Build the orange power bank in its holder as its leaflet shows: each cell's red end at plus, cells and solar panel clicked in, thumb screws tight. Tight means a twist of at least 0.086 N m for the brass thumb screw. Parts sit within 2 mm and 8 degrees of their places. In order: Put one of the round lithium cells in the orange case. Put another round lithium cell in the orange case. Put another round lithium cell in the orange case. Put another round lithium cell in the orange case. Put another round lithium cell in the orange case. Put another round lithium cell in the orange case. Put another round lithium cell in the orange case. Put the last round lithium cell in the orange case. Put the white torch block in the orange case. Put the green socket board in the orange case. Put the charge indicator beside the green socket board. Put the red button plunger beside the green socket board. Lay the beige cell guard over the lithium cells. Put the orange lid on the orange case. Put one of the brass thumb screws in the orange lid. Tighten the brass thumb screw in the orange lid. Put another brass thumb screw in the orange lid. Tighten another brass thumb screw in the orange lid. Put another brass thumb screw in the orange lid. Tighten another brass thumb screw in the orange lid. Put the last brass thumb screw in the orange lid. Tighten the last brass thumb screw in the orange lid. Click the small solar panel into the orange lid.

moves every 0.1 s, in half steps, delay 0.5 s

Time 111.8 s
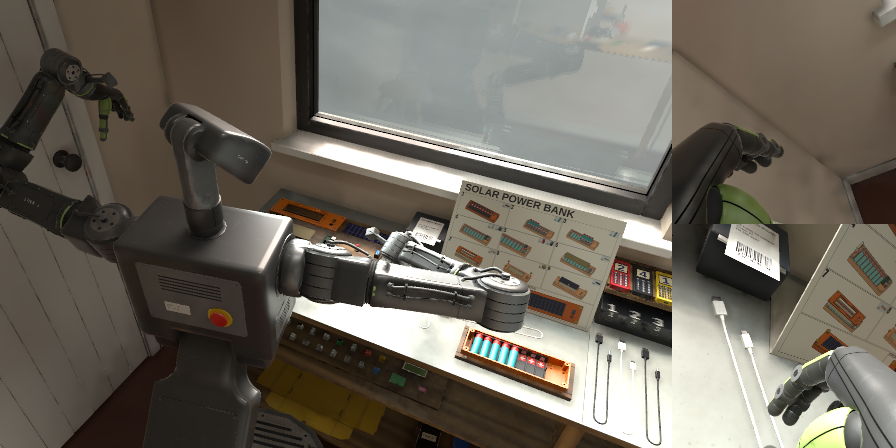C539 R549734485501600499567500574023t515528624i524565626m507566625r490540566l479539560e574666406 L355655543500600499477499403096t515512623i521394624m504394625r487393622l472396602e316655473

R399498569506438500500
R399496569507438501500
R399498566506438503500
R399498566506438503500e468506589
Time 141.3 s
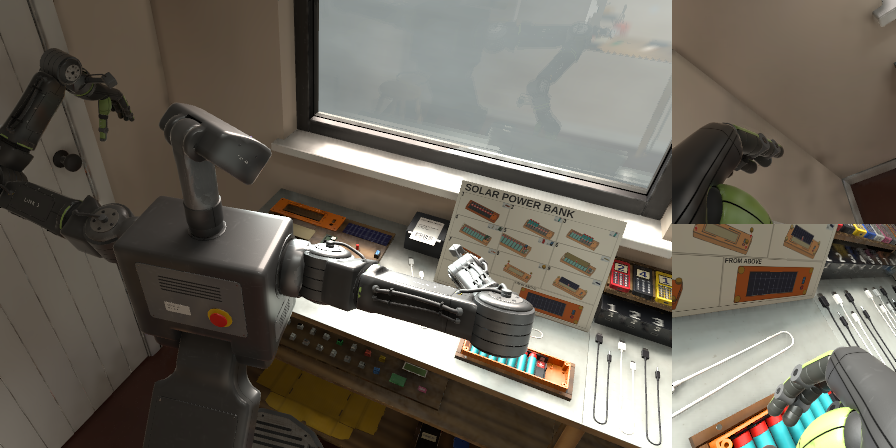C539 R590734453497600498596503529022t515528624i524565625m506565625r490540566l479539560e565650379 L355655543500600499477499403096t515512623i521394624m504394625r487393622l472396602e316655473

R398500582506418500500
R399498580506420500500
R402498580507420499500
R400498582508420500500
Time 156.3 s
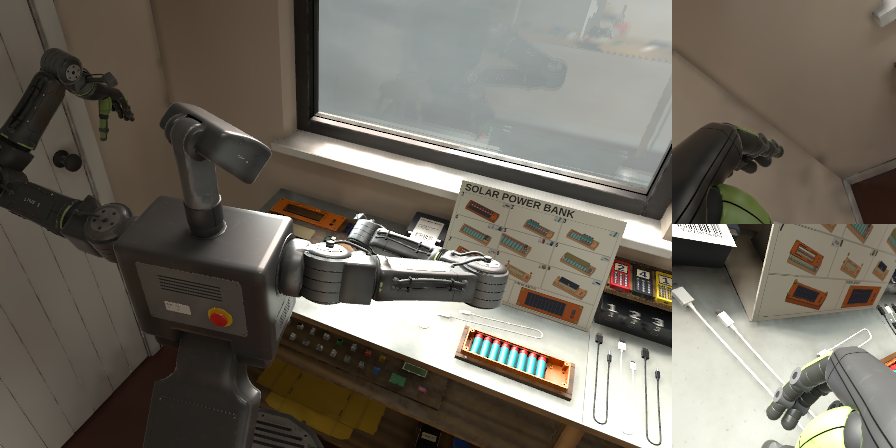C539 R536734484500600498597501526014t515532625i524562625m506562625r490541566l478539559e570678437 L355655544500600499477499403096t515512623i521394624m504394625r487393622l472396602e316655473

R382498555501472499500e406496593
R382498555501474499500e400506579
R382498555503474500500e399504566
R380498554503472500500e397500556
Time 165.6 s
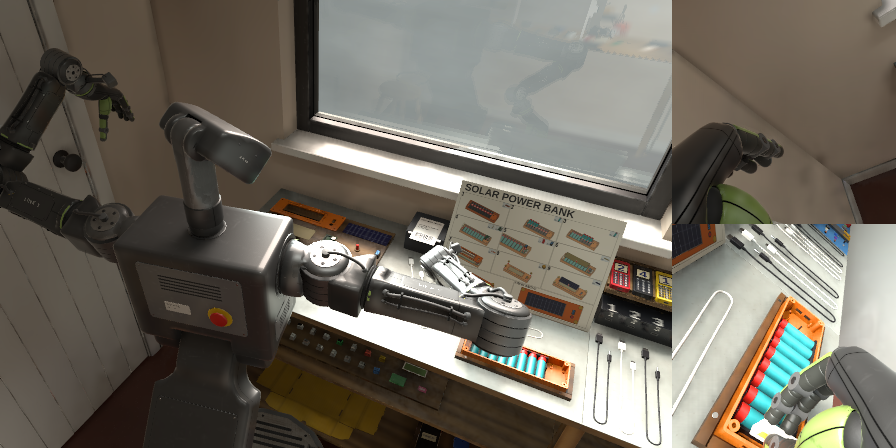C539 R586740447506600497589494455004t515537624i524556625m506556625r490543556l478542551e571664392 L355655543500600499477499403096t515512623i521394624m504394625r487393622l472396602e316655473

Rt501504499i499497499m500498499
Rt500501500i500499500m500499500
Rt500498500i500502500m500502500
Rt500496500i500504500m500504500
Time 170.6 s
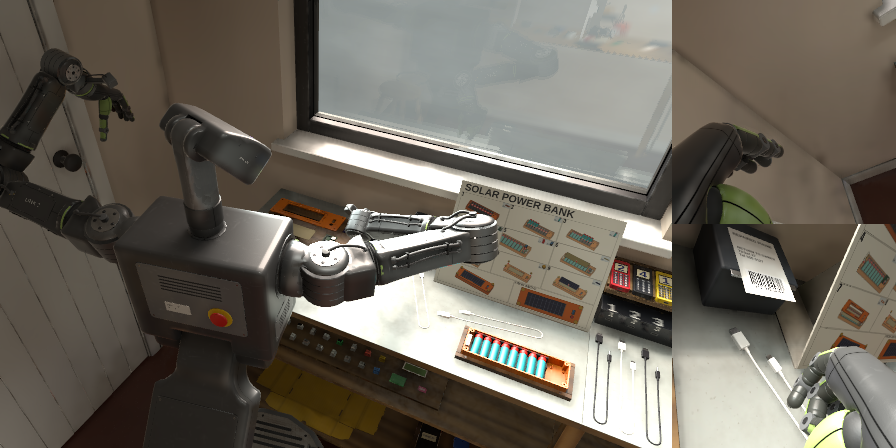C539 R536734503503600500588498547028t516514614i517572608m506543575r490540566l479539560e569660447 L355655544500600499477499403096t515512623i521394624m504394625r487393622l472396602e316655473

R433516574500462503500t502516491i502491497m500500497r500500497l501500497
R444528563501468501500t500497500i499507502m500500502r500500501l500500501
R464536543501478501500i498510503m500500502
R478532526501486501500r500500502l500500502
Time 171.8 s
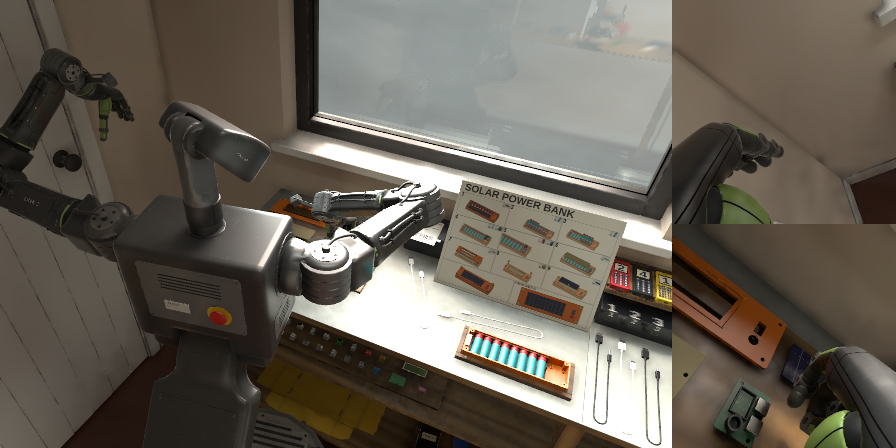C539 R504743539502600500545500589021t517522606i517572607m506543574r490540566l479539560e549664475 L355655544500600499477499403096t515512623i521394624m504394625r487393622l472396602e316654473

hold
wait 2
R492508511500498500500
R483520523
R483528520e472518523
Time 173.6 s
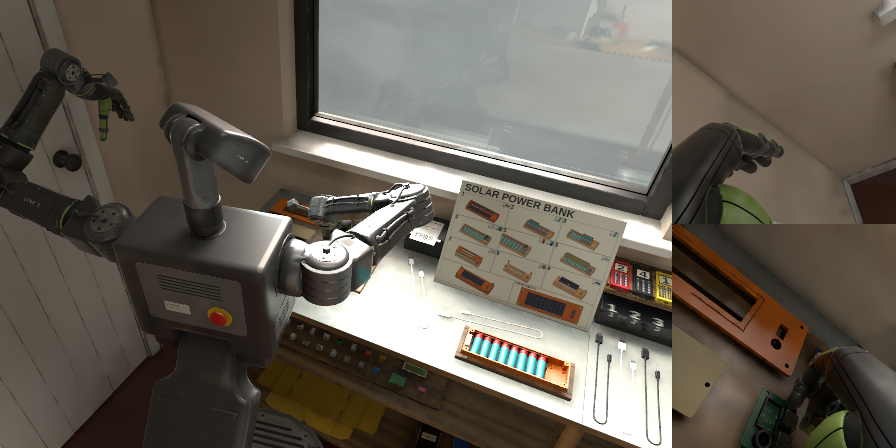C539 R501749543502600500544500590016t517525606i517569608m506543574r490540566l479539560e544667479 L354655544500600499477499403096t515512623i521394624m504394625r487393622l472396602e316655473

Rt501504499i501496499m500500497r500500497
Rm500500497r500500497l501500497
Rm500500497
Rt500503499m500500497r500500497
R501494499m500500497l500501498
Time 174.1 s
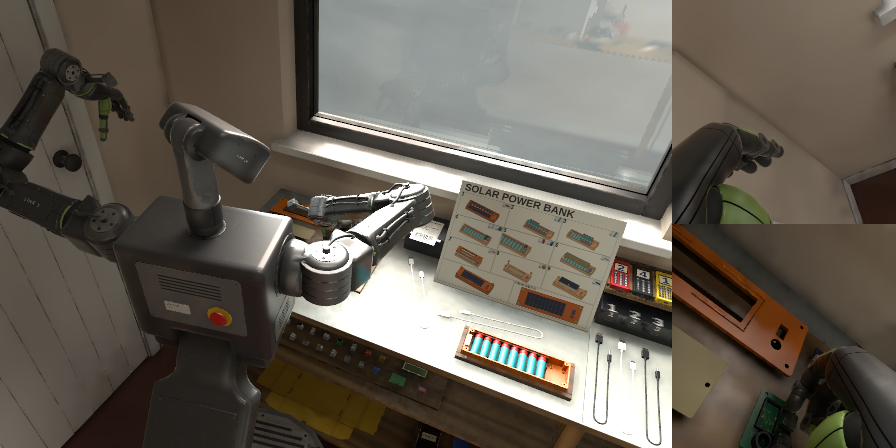C539 R501749543502600500544499590016t517525606i517568607m506543572r490540563l479539557e544667479 L355655544500600499477499403096t515512623i521394624m504394625r487393622l472396602e316655473

R503478497
R506458494m500501498r499501498
R517438483
R532430470i500496499m500501498l500501499
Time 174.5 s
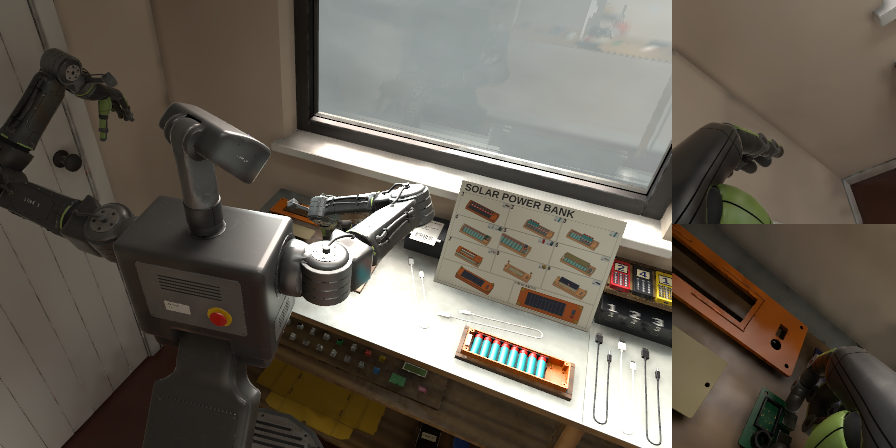C539 R501749543502600500544499590015t517525606i518568607m506543568r491540560l480539555e544667479 L354655544500600499477499403096t515512623i521394624m504394625r487393622l472396602e316655473

R559448448e556466443
R581476426r500502499l500501499e573478417
R592492414e574490399 Le499500499
R595496414e567496389
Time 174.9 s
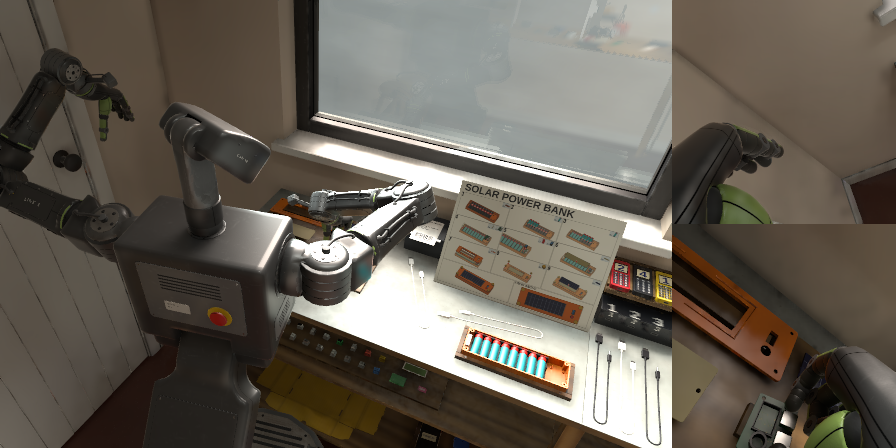C539 R502741542502600500544499590016t517525607i518568608m506544566r490541558l479540553e547663477 L354655544500600499477499403096t515512623i521394624m504394625r487393622l472396602e316655473

R595502411e558502381
R594494416e551502368
R595498414e539504360
R597500413500500500500e525512351
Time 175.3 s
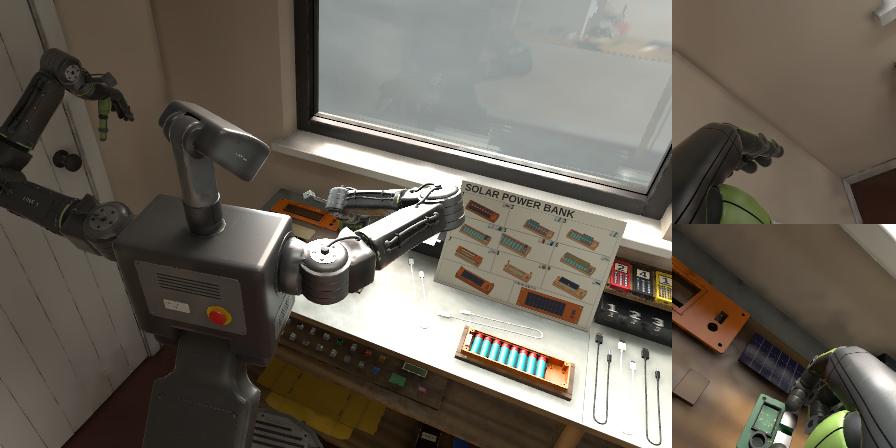C539 R518734528502600500544499590016t517525607i517568608m506545564r490542557l478541552e562657460 L355655544500600499477499403096t515512623i521394624m504394625r487393622l472396602e316654473

R595498414e510518350
R597498413e493524350
R595496414500500500500e479526356
R597498413e466528369
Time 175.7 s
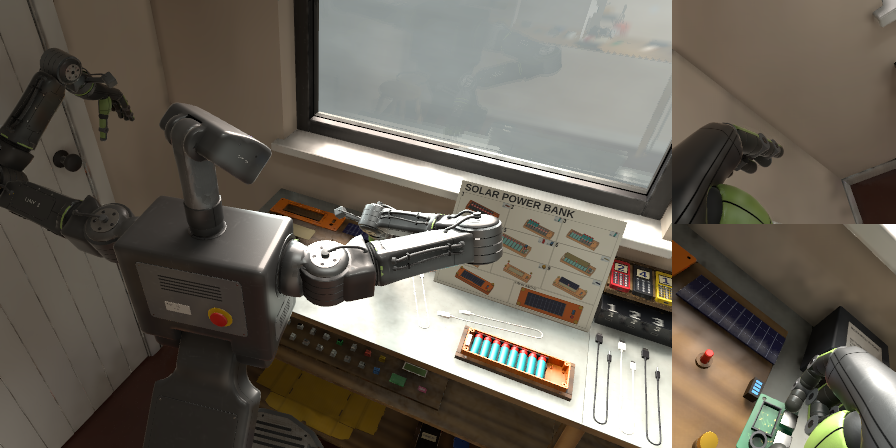C539 R539734509501600499544500590016t517525607i517568608m506545564r490542557l478541552e573659432 L355655544500600499477499403096t515512623i521394624m504394625r487393622l472396602e316655473

R597498413e458528380
R598498414
R594498416
R594498416
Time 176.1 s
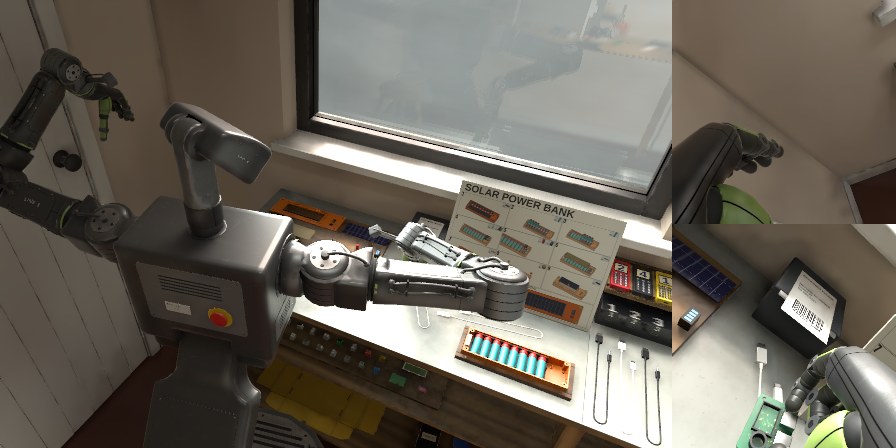C539 R560734491500600500544500590016t517525607i517568608m506545564r490542557l478541552e573663400 L355655543500600499477499403096t515512623i521394624m504394625r487393622l472396602e316654473

R595498414e466500449
R597498416e471502461
R595498417e478506473
R595500414499500499500e483510480
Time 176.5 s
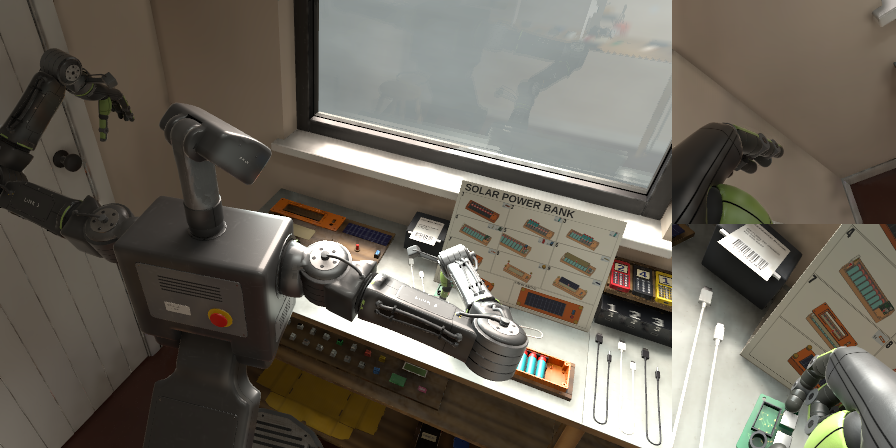C539 R580734472500600500544500590016t517525607i517568608m506545564r490542557l478541552e564667377 L355655543500600499477499403096t515512623i521394624m504394625r487393622l472396602e316654473

R597498413e489516489
R594500416e497520500
R590504420e504524510
R584512423
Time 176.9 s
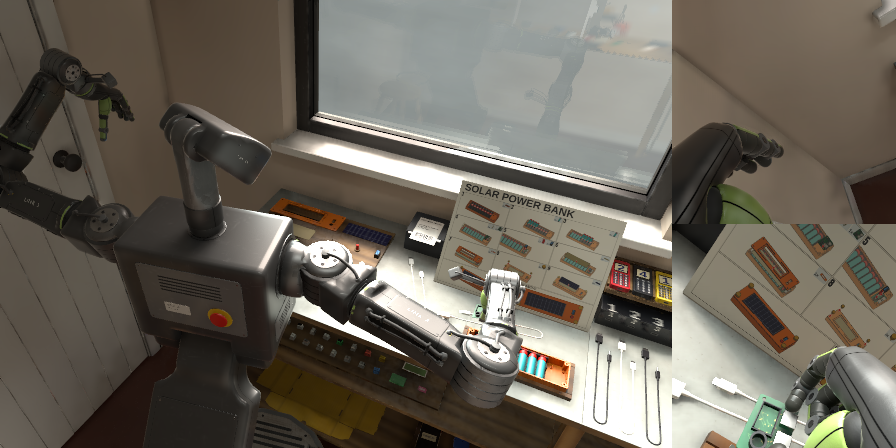C539 R601734454499600500544501590016t517525607i517568608m506545564r490542557l478541552e558668368 L355655543500600499477499403096t515512623i521394624m504394625r487393622l472396602e316654473

R570526437
R557536450497500497500
R542538463
R528532474
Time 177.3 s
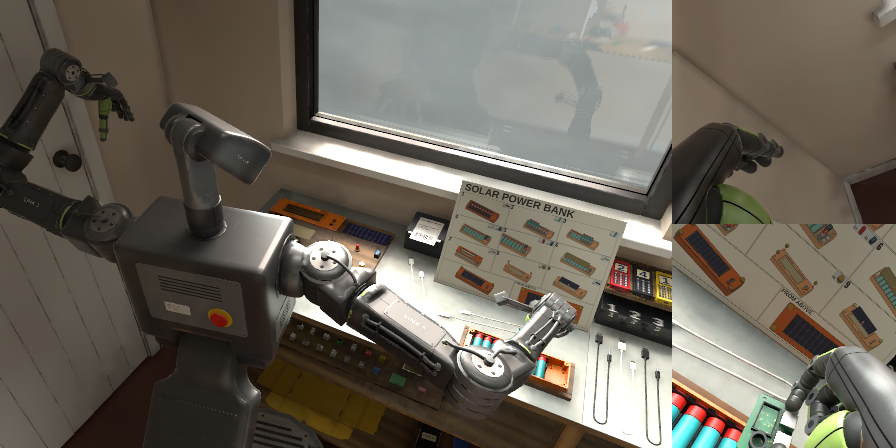C539 R622735435499600500544501590016t517525607i517568608m506545564r490542557l478541552e557672367 L355655543500600499477499403096t515512623i521394624m504394625r487393622l472396602e316654473

R513518487
R503504497
hold
hold
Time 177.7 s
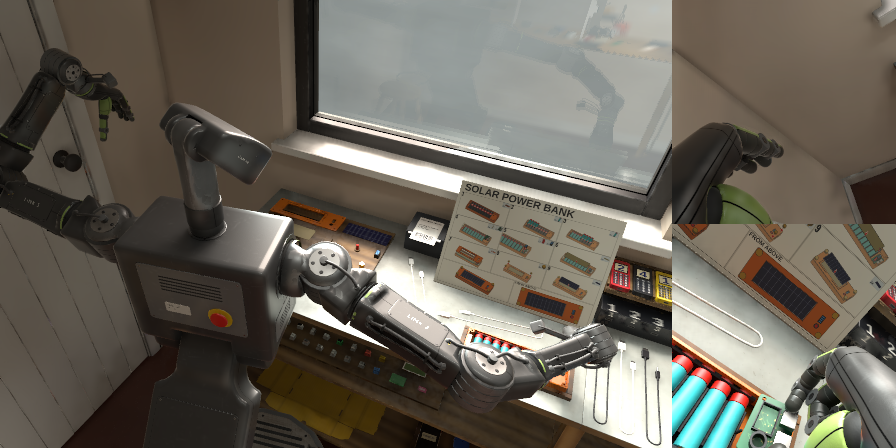C539 R634742424499600499543501590016t517525607i517568608m506545564r490542557l478541552e561676373 L355655543500600499477499403096t515512623i521394624m504394625r487393622l472396602e316654473

hold
hold
R496500504t499503498
hold
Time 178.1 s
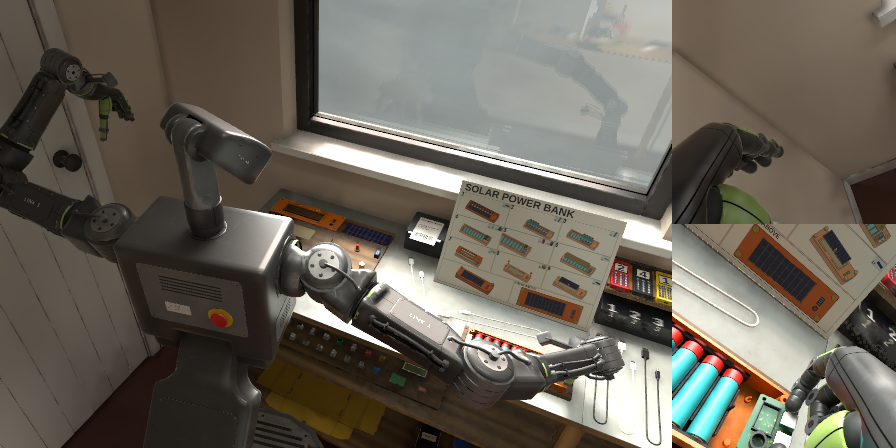C539 R636745422500600499543501590016t517525607i517568608m506545564r490542557l478541552e561677375 L355655543500600499477499403096t515512623i521394624m504394625r487393622l472396602e316654473

hold
hold
R497498503
R493498504 B499497500
R487498507 B499493500
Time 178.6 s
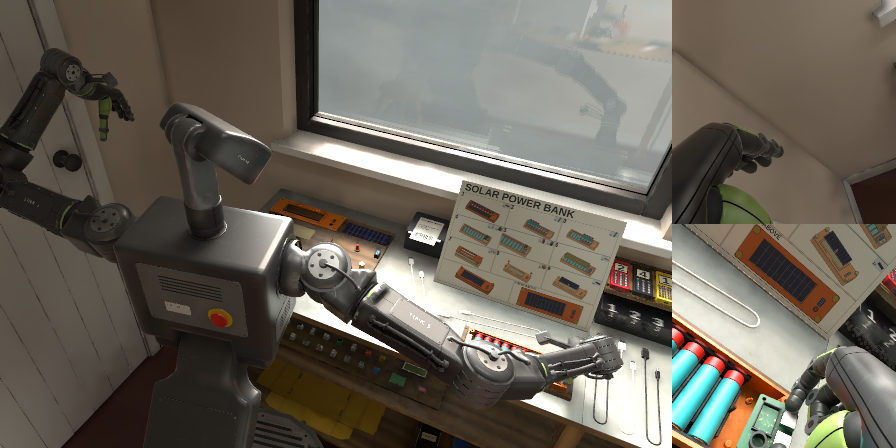C539 R636745422500600499543501590016t517525606i517568608m506545564r490542557l478541552e561677375 L355655543500600499477499403096t515512623i521394624m504394625r487393622l472396602e316654473

R483498509 B498490500
R482500510 B497488500
R477500512501500501500 B497487500
R477500512 B498488500
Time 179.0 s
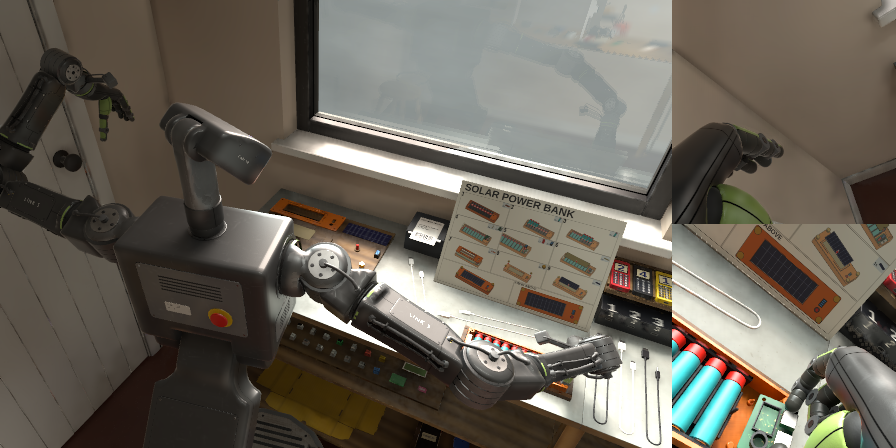C539 R635745423500600499544501590016t517526606i517568608m506545564r490542557l478541552e561677374 L355655543500600499477499403096t515512623i521394624m504394625r487393622l472396602e316654473

R482498510 B498490500
R486496509 B498493500
R492496506 B499496500
hold
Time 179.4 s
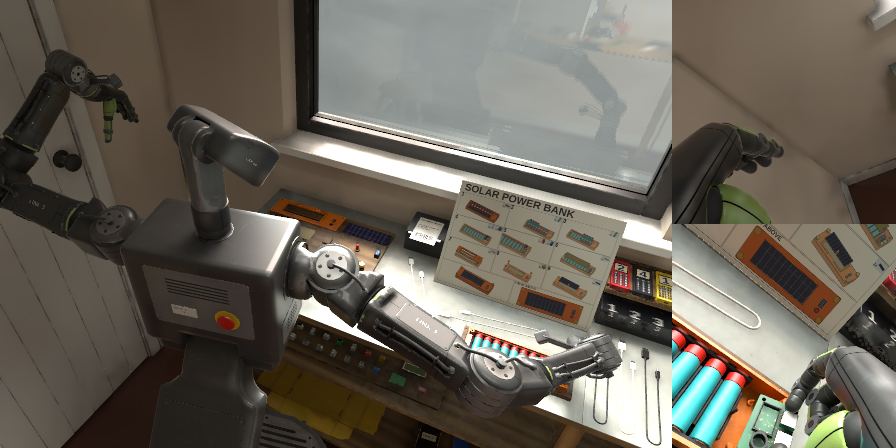C539 R636745422500600499543501590016t517526606i517568608m506545564r490542557l478541552e564677369 L360655541500600499477499403096t515512623i521394624m504394625r487393622l472396602e321654471

hold
hold
hold
hold
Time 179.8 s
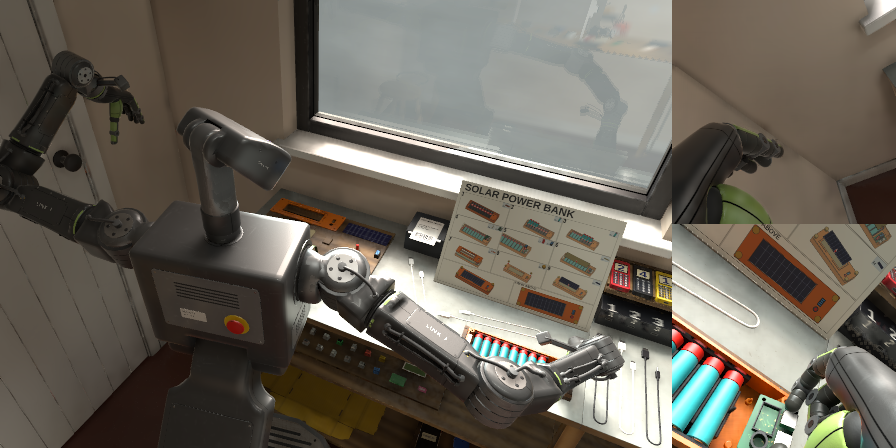C539 R636745422499600499544501590016t517526606i517568608m506545564r490542557l478541552e566676365 L363655539500600499477499403096t515512623i521394624m504394625r487393622l472396602e324654469

R500500500503500506500
R499502501507500510500 L499500501
R500502503510500513500
R500502503509500514500
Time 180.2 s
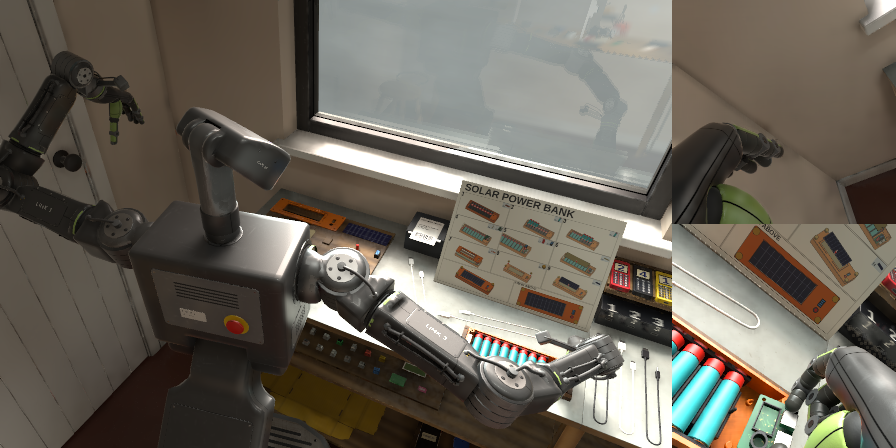C539 R636745422499600499544501590016t517526606i517568608m506545564r490542557l478541552e566676366 L363655539500600499477499403096t515512623i521394624m504394625r487393622l472396602e324654469

R500502503509500514500
R500502503507500513500
R501502501507500513500
R500502500509500514500
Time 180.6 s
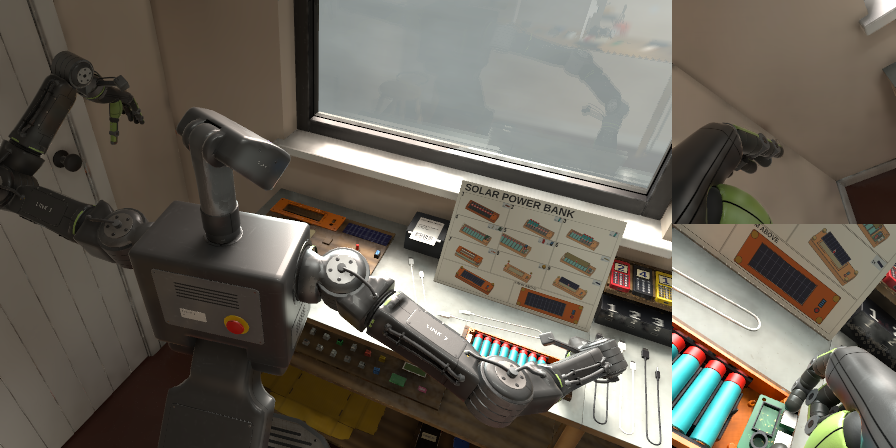C539 R636745423493600504543500590016t517526606i517568608m506545564r490542557l478541552e567678367 L363655539500600499477499403096t515512623i521394624m504394625r487393622l472396602e324654469

R499502501510498513500
R500502503509498511500
R501502501507500513500
R499500501507500513500
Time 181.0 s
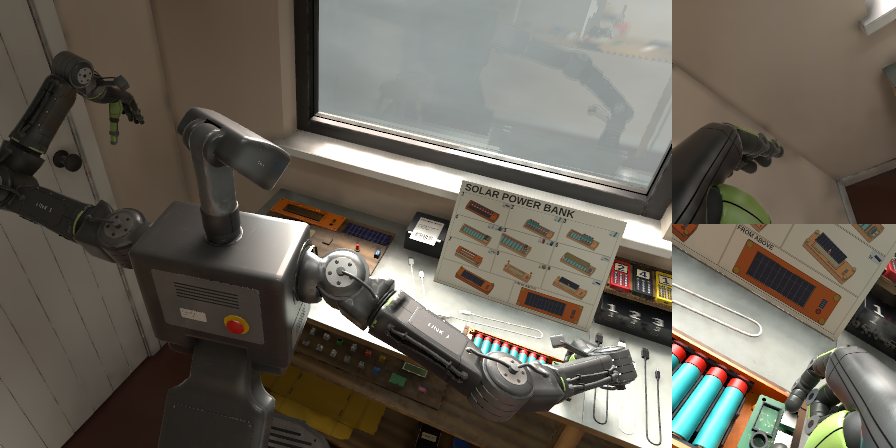C539 R635746423483598510544499590016t517526606i517568608m506545564r490542557l478541552e569680372 L363655539500600499477499403096t515512623i521394624m504394625r487393622l472396602e324654469

hold
hold
R500498500
hold
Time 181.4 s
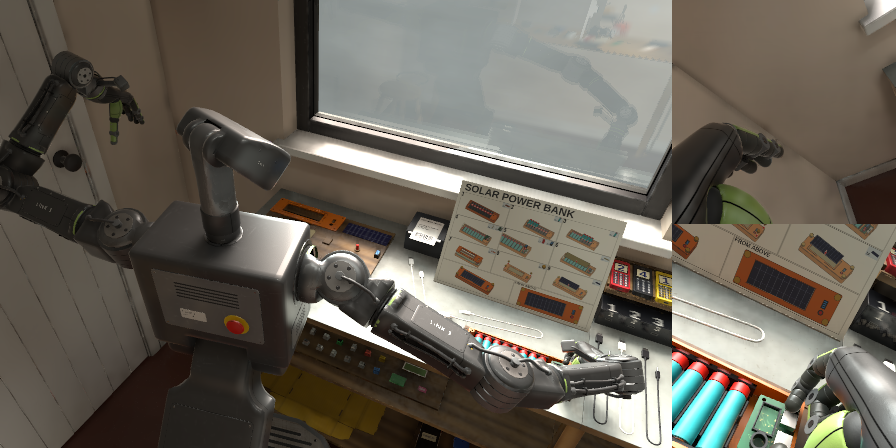C539 R635747424473595516543497590016t517526606i517568608m506545564r490542557l478541552e571682377 L363655539500600499477499403096t515512623i521394624m504394625r487393622l472396602e324654469

R499498501
hold
R500500500
R501508499501500501500e502516513
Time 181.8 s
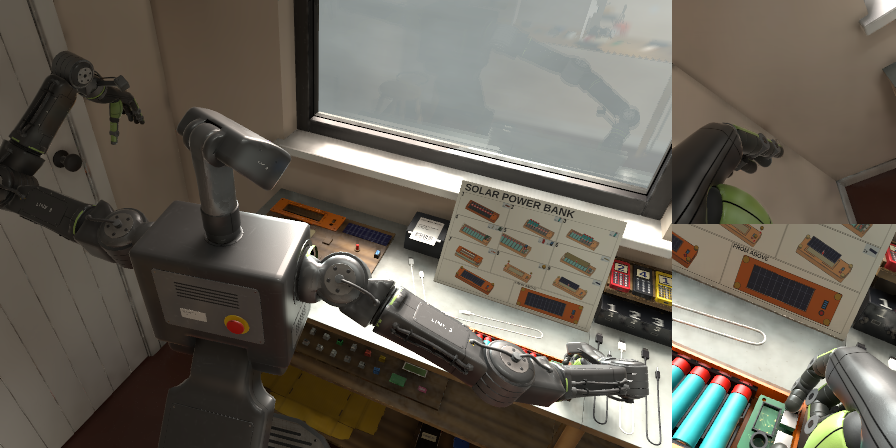C539 R635747424470594518543497590016t517526606i517568608m506545564r490542557l478541552e572683379 L363655539500600499477499403096t515512623i521394624m504394625r487393622l472396602e324654469

R501512496504500504500e502520521
R501512496e500516517
R500504500e500506506
Rt498502500i501494498e499502499
hold
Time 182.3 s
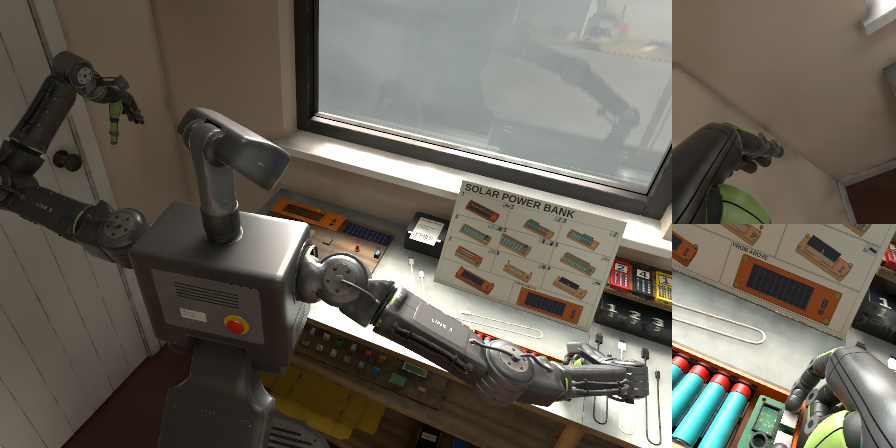C539 R635748424470593518543496590016t517525606i517568608m506545564r490542557l478541552e572684380 L363655539500600499477499403096t515512623i521394624m504394625r487393622l472396602e324654469

hold
Ri501496498
Rt500501499i500499499
Rt500499500i500501500
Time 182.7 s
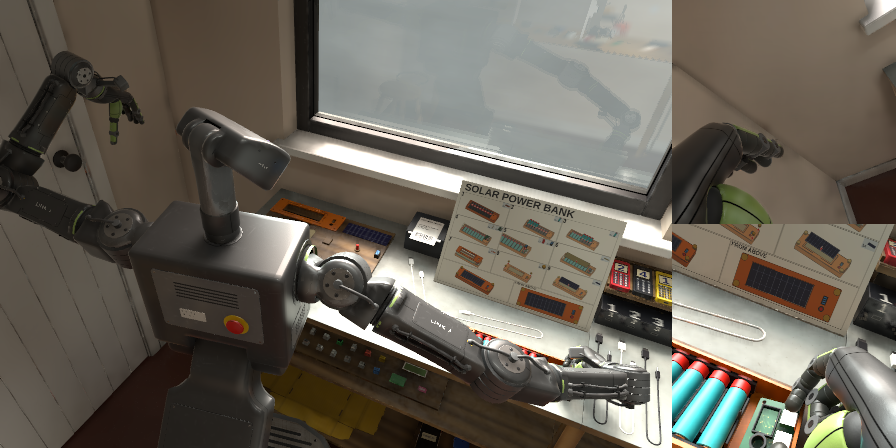C539 R635749424468593520543496590016t518526606i517568608m506545564r490542557l478541552e573686382 L363655539500600499477499403096t515512623i521394624m504394625r487393622l472396602e324654469

Rt500498500i500503500
Ri500502500
hold
R499500501
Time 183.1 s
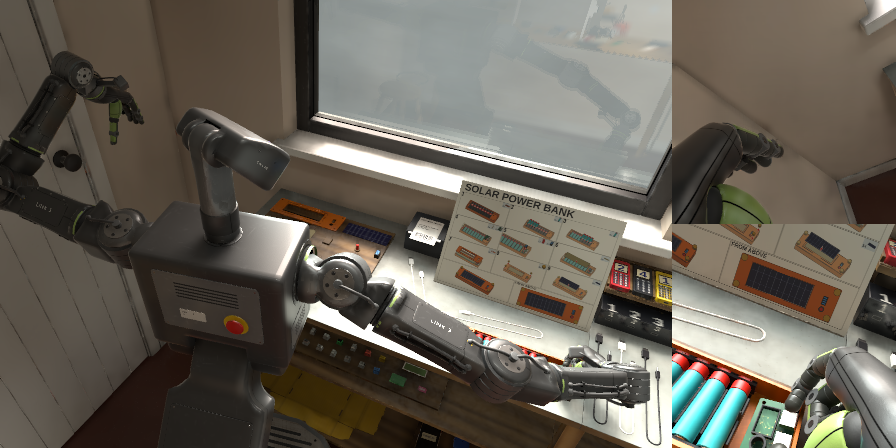C539 R635749424468593519543496590016t517525606i517568608m506545564r490542557l478541552e573686382 L363655539500600499477499403096t515512623i521394624m504394625r487393622l472396602e324655469

R499490501t499498501
R497476500t499497501e493500487
R497470500t500499500i500501500m500499503r500500502l500499502
R499474501m500499506r500498503l500499504
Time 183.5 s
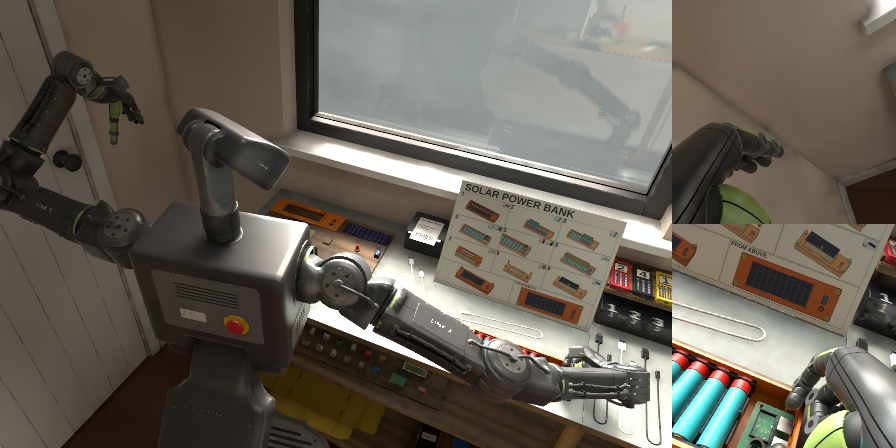C539 R635749424468593519543496590018t518525605i517570608m506545564r490542557l478541552e573686382 L363655539500600499477499403096t515512623i521394624m504394625r487393622l472396602e324655469

R500482503t500501500m500500506r500497504l500499503
Ri500499500m500500506r500499503
R499498501m500500504r500500502l500500502
Rm500500503r500500502
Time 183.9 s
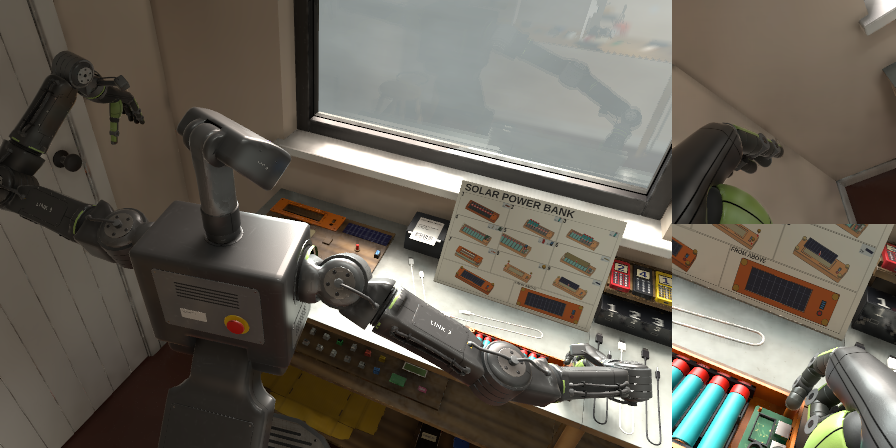C539 R635746423468593520543496590020t517522606i517571608m506544565r490542558l478541552e572685380 L363655539500600499477499403096t515512623i521394624m504394625r487393622l472396602e324654469

Rr500500502
R499490501m500500501r500500502l500500502
R499482501r500500502
Rr500500502
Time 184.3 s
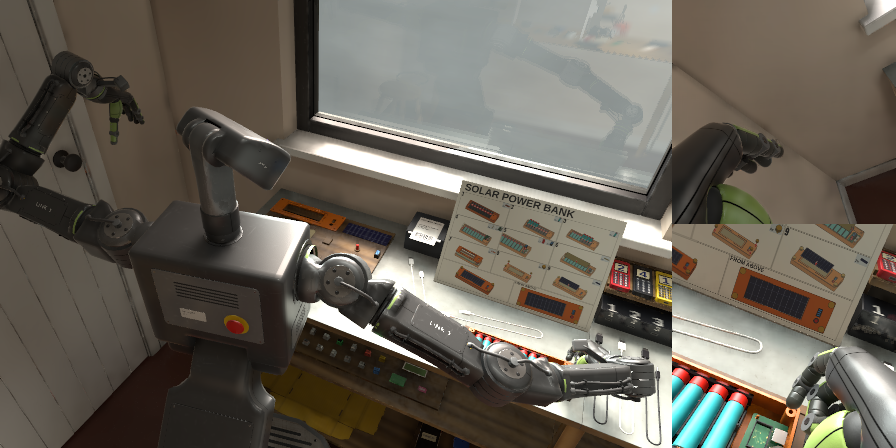C539 R635744424468593520543496590019t517523606i517570608m506544572r490540562l478540556e572684379 L363655539500600499477499403096t515512623i521394624m504394625r487393622l472396602e324654469

Rr500500502l501500501
Rl501499501
hold
hold
